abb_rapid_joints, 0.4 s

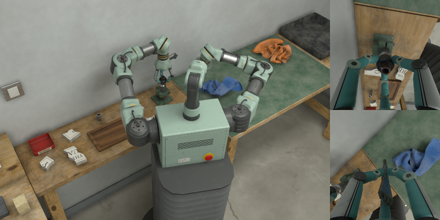R joints 87 42 -75 111 -149 111 -11, 572 -192 177, 46 3 -89, -66 -65 -37, 7, tips 0 -11 146, 10 6 146, -10 6 146. L joints 104 10 -102 73 -106 103 -90, 561 19 161, 0 0 -100, -49 -87 0, 35, tips 0 26 146, 22 -12 146, -22 -14 146. Torso joints 361. Base. Camera -965 295 1478, 69 -13 -71, -18 -98 0
T_ROB_R: MoveAbsJ [86.5,41.9,-74.7,111.0,-148.8,110.5,-11.0], vmax, fine, tool0;
T_ROB_R: g_MoveTo 6.5;
T_ROB_R: Set_thumb [0.0,-10.7,145.5];
T_ROB_R: Set_index [9.7,6.2,145.9];
T_ROB_R: Set_middle [-10.0,5.9,145.9];
T_ROB_L: MoveAbsJ [103.8,9.6,-101.9,72.9,-106.4,102.8,-90.3], vmax, fine, tool0;
T_ROB_L: g_MoveTo 35.3;
T_ROB_L: Set_thumb [0.0,25.7,145.7];
T_ROB_L: Set_index [21.8,-12.2,146.1];
T_ROB_L: Set_middle [-22.3,-13.8,145.9];
Set_torso [361.2];
Set_base [0.0,0.0,0.0];

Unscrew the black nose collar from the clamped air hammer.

T_ROB_R: MoveAbsJ [86.5,42.0,-74.6,111.1,-148.8,110.5,-10.9], vmax, fine, tool0;
T_ROB_R: g_MoveTo 0.0;
T_ROB_R: Set_thumb [0.0,1.0,138.8];
T_ROB_R: Set_index [-5.0,-1.4,136.9];
T_ROB_R: Set_middle [5.0,-3.1,136.8];
T_ROB_L: MoveAbsJ [101.0,10.1,-96.6,73.2,-113.0,107.7,-33.1], vmax, fine, tool0;
T_ROB_L: g_MoveTo 20.5;
T_ROB_L: Set_thumb [0.0,3.7,135.7];
T_ROB_L: Set_index [-7.2,2.8,129.1];
T_ROB_L: Set_middle [4.7,3.2,128.9];
Set_base [0.0,0.1,0.0];
